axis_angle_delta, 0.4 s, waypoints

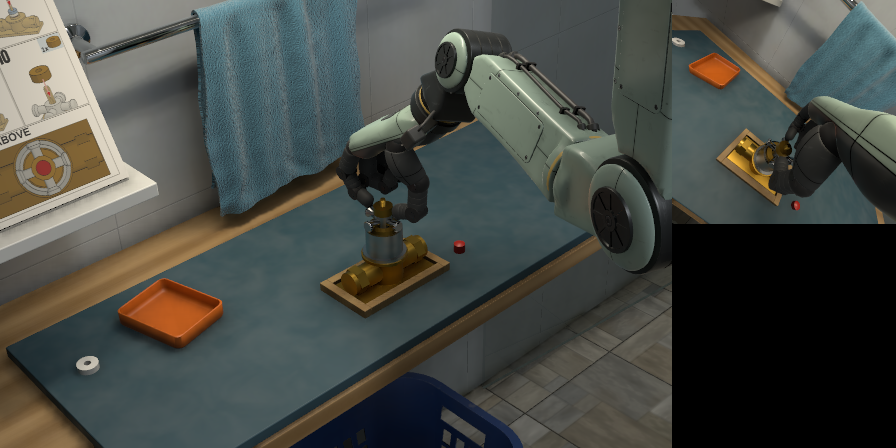R 445 -203 120, -1 1 -100, 98 -22 -1, 19, tips 22 30 129, 23 83 130, 8 53 90, -13 48 79. Camera -98 792 814, 45 -72 -53, -87 -50 -6

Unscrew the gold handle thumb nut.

position: -0.2 0.0 0.0; rotation: -0.03 0.00 -1.00 28.0; gripper: 2.0; thumb: 0.0 0.0 0.0; index: 0.0 0.1 0.0; middle: 0.0 0.0 0.0; ring: 0.0 0.0 0.0
